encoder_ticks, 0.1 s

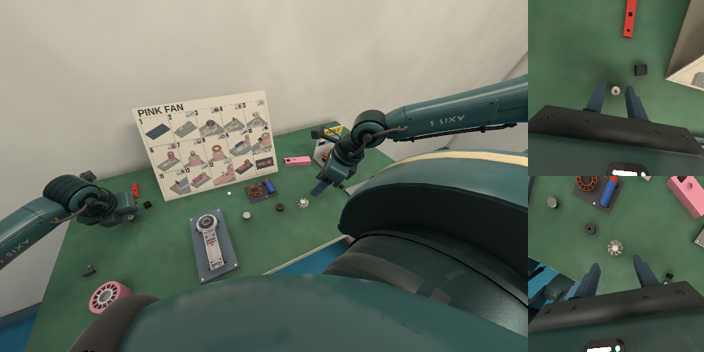R joints 32 115 -55 136 -88 43 -2, 296 -383 110, 27 14 -95, 49 -87 1, 58. L joints 66 28 -77 85 -126 73 45, 576 110 30, 37 -8 -93, -20 -98 1, 34. Torso joints 391. Base. Camera 96 -47 501, 58 -41 -71, -58 -82 0
2411,3362,1425,3593,1045,2538,2024,58,2796,2372,1173,3014,611,2875,2563,34,391,0,0,2048

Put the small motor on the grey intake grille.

2411,3362,1425,3593,1046,2538,2024,58,2796,2372,1173,3014,611,2875,2563,0,391,0,0,2048
